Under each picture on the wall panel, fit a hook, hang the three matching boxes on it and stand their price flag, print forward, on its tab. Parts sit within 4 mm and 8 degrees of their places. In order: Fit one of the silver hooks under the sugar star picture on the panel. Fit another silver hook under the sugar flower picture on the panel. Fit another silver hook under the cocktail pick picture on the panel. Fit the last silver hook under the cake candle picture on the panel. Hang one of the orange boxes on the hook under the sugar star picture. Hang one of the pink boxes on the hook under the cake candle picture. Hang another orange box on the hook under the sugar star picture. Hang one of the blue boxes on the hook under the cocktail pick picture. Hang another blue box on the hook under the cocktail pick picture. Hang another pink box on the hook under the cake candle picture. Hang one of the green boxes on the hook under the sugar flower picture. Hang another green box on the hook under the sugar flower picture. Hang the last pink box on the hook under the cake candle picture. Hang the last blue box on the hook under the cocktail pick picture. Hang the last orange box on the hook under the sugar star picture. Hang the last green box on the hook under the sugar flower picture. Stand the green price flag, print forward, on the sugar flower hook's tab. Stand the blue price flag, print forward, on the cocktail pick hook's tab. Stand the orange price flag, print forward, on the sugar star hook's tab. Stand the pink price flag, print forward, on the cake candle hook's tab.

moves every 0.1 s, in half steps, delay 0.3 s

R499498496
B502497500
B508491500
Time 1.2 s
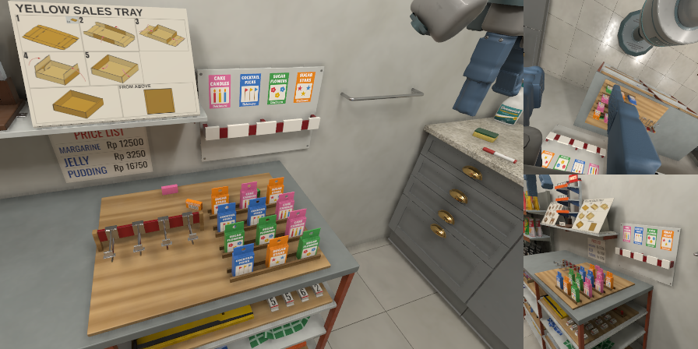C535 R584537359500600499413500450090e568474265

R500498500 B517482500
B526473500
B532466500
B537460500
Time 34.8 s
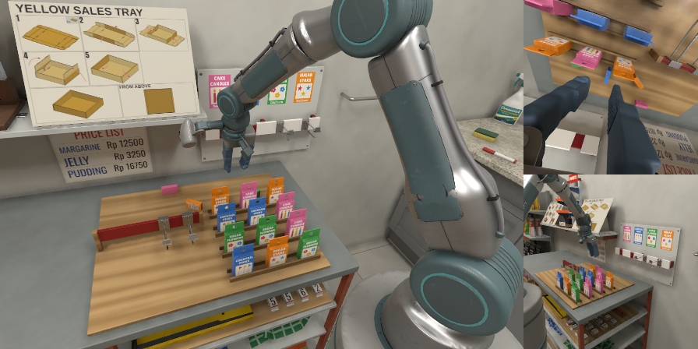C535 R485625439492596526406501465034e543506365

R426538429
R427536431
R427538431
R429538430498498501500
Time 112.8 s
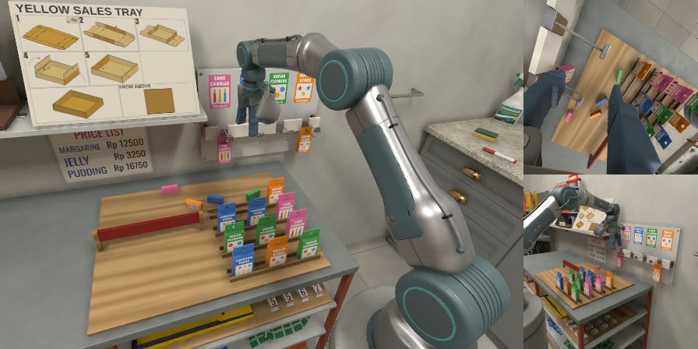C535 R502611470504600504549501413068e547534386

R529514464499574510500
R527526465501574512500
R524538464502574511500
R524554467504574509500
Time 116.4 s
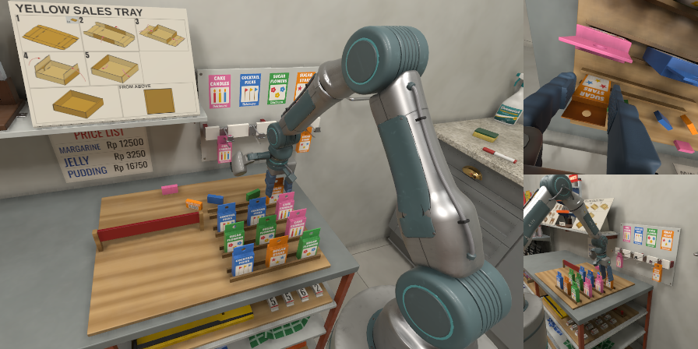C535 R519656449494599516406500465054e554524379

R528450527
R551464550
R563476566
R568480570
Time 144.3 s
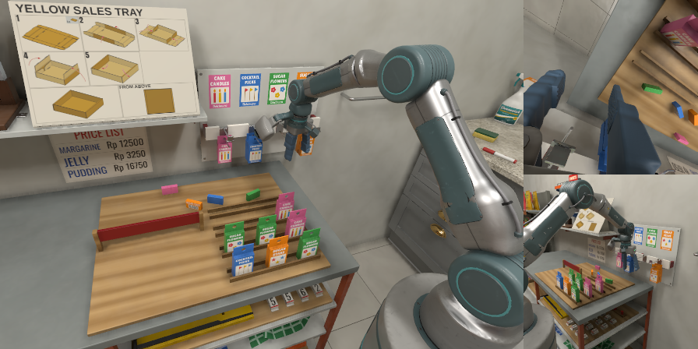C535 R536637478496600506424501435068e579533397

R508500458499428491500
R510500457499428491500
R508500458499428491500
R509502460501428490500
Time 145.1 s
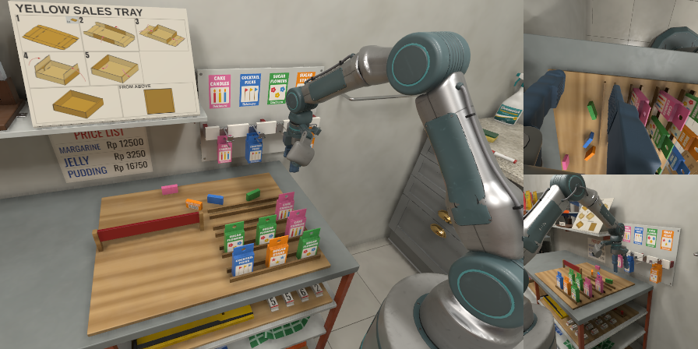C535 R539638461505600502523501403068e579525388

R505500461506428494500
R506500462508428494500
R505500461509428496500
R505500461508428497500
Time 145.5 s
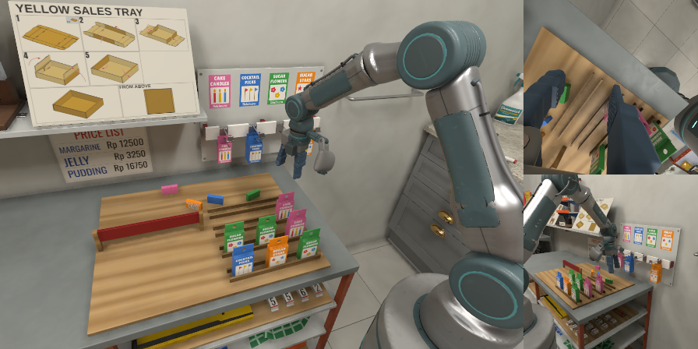C535 R540638452508599508570500429068e579520381

R505500461508428497500
R504500459508430497500
R504500459507432500500
R503500469506444501500
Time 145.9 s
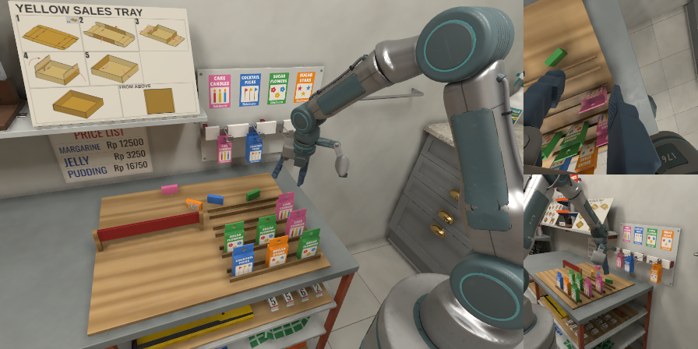C535 R541639445505598517595501470068e582514373

R503498479506460501500
R502498489503480501500
R503498493500494500500
hold
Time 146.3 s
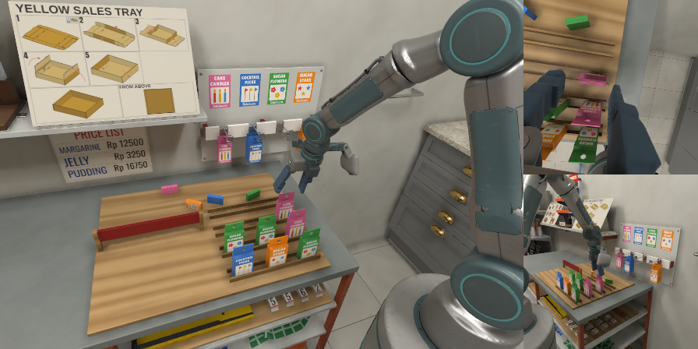C535 R541639437495597522598500522068e587510367

hold
hold
hold
hold
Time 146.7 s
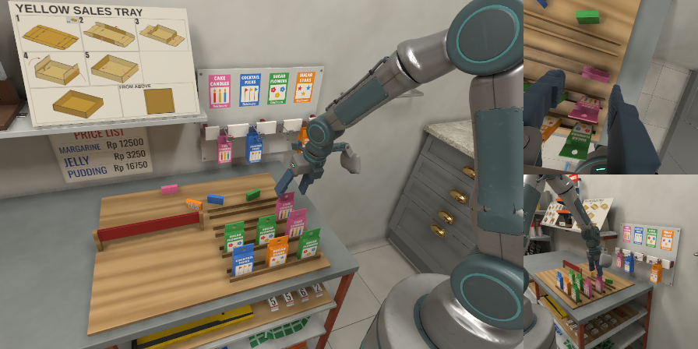C535 R542639435492597523594500535068e588509366

R498520501
R495544503
R495558503
R495556503
R496546501
R494532499
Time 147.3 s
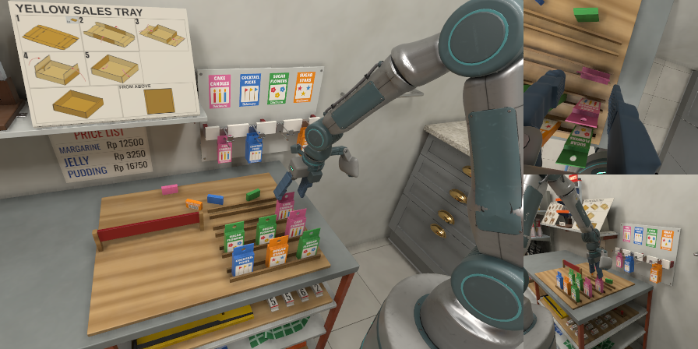C535 R541643435492597523594500534068e585511369

R496516498
R499506498
hold
R502498499
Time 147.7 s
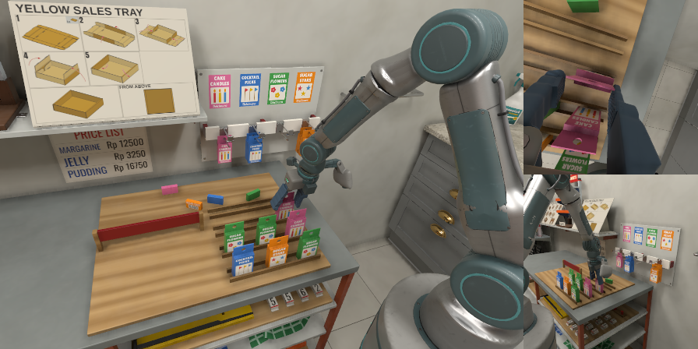C535 R540654436492597523594500534068e580516375

R502498499500500500485
hold
hold
hold
R502492499
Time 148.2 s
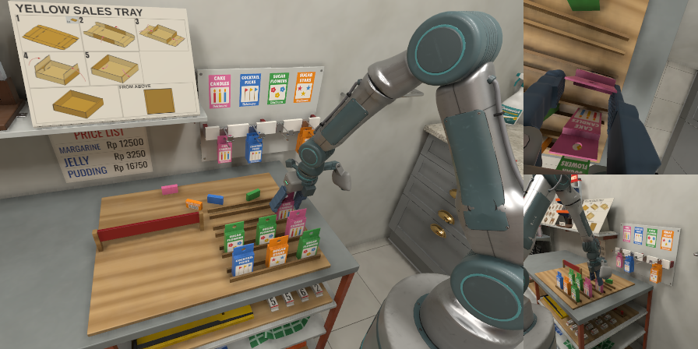C535 R539656436492597523594500534068e579517376

R498468501
R490444507
R460446527
R430462550
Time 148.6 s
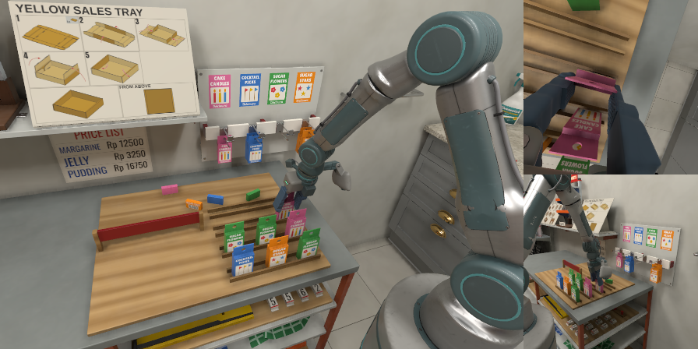C535 R539656436492597523594500534054e580517375

R413476561
R410478560
R412476559
R412476559
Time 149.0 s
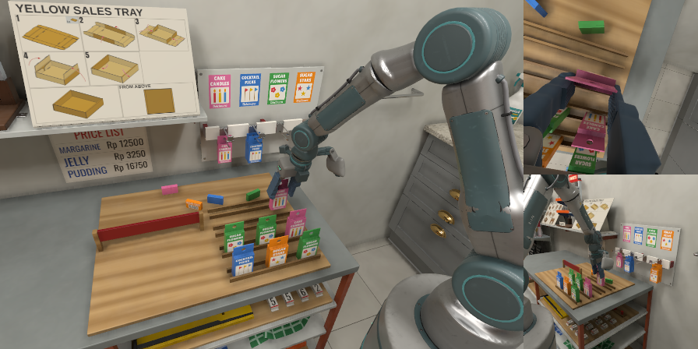C535 R531646442492597523594500534054e579516374

R413476561
R415476560
R419476559
R430480557
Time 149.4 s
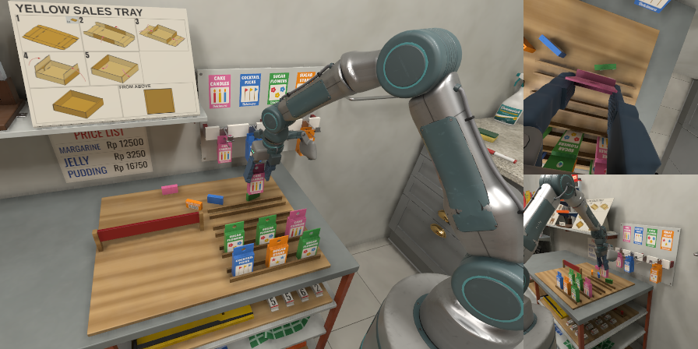C535 R511642456493597522594499534054e569526381

R455486547
R477490534
R495492518
hold
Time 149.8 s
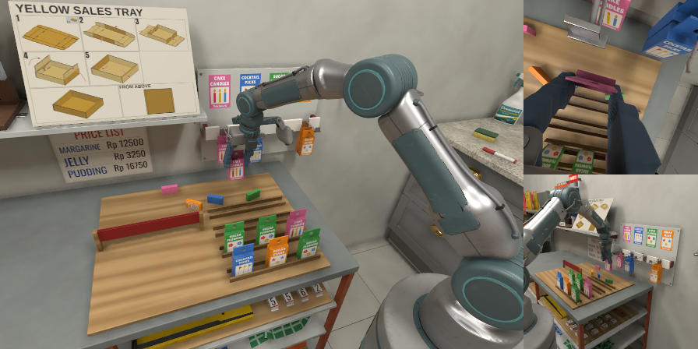C535 R494637469493597522594499534054e559539389

hold
R502496499501500502500
hold
hold
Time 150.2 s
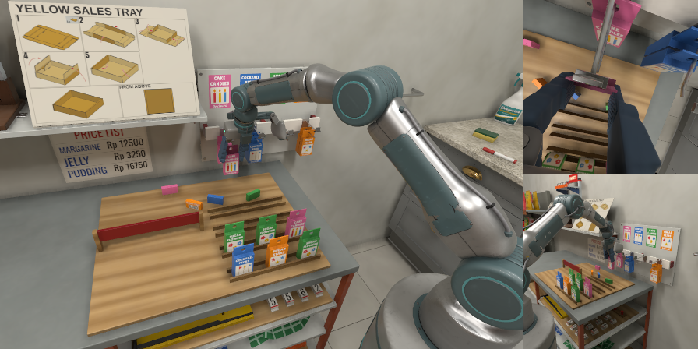C535 R490637473492597523594499534054e557544392

hold
hold
R504498499
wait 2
R503496501
hold
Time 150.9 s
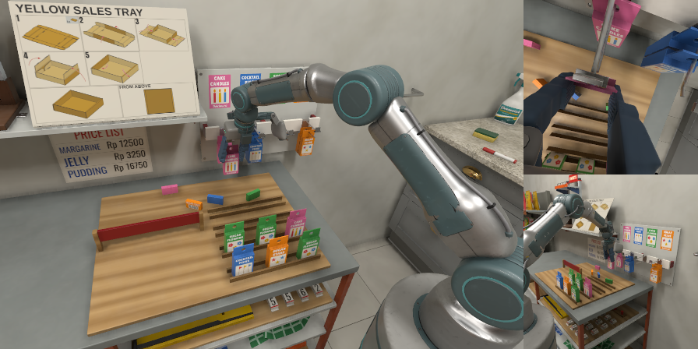C535 R490637473492597523594500534054e557543392

hold
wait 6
R496498512501500502500
R489502527502500503500
R486506536
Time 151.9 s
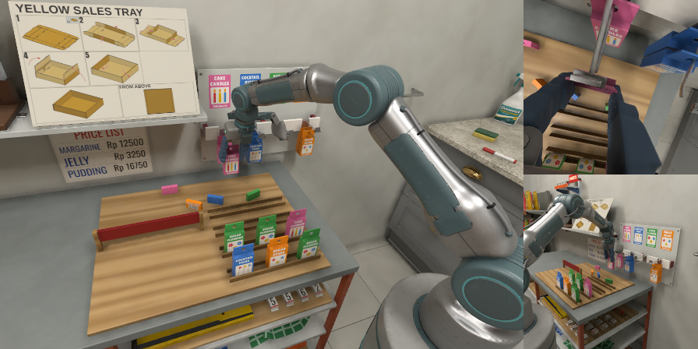C535 R491637474492597523594500534054e557543392

R485504539501500502500
R484500544
R486498543
R491500533
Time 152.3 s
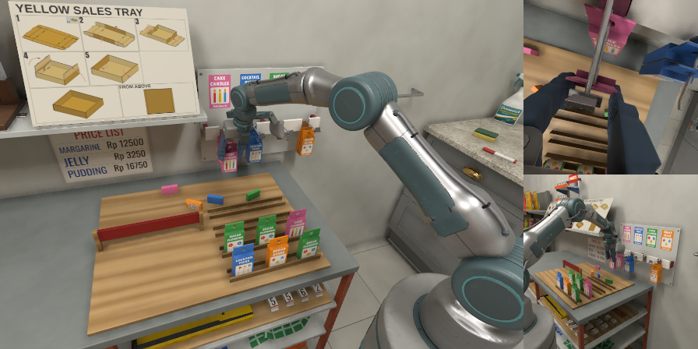C535 R488638479491597524594501534054e556549395

R496502519
R500500507
hold
hold
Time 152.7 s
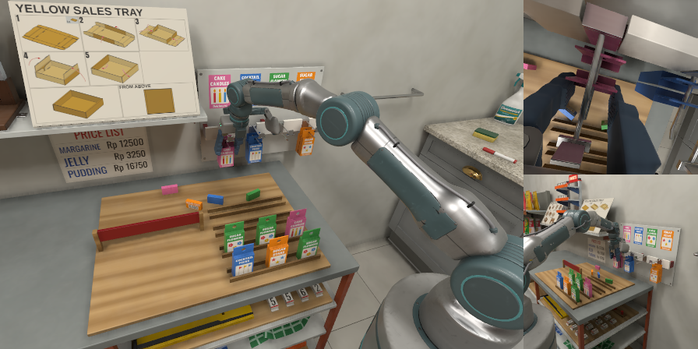C535 R485638488490597524594501534054e553561401

R503496498500500500510
hold
hold
R503498498
R506496494
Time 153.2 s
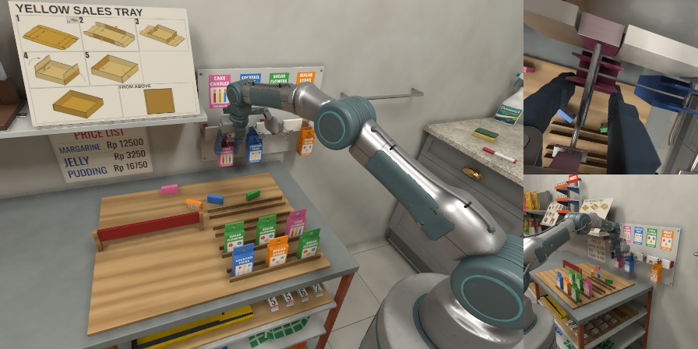C535 R484639489490597524594501534054e553563401

R514490474
R524482450500506500504
R528482431496528501500
R527490422492552498500
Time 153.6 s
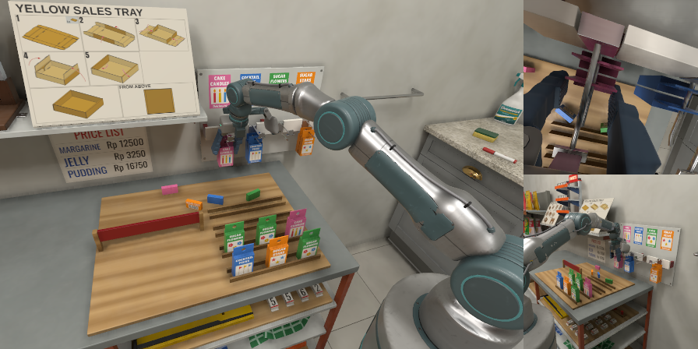C535 R484639489490597524594501534064e553563401

R521496423489566498500
R518498426487572499500
R516498427486574500500
R515498425485574503500
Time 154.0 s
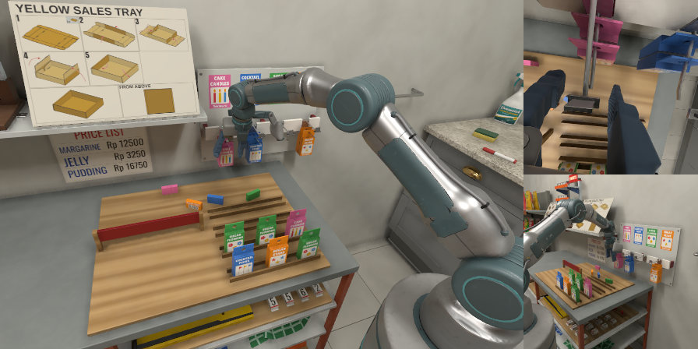C535 R489636475495597523599502515068e555547393

R513496422486574504500
R509496417487572506500
R505496415488572508500
R501498412489572509500
